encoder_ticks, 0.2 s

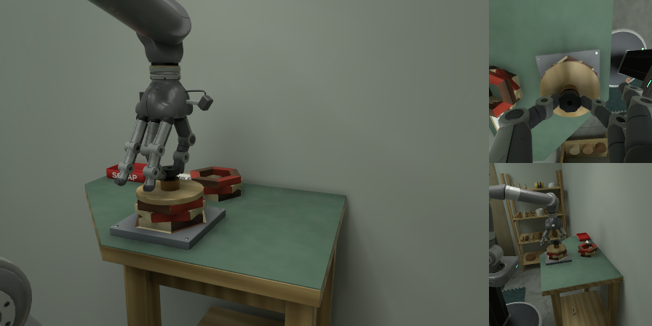R joints -5 1 14 105 -26 87 163, 475 140 131, 0 0 -100, -98 -18 0, 34, tips 0 -31 175, 30 95 177, 0 26 178, -30 104 173. Torso joints 588. Camera -17 -447 336, 76 60 -25, 62 -78 1
1989,2062,2204,3243,1752,3043,3903,34,0,-31,175,30,95,177,0,26,178,-30,104,173,588

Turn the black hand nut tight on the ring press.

1991,2063,2203,3243,1753,3043,3832,20,0,-30,175,30,95,177,0,25,177,-30,105,173,588
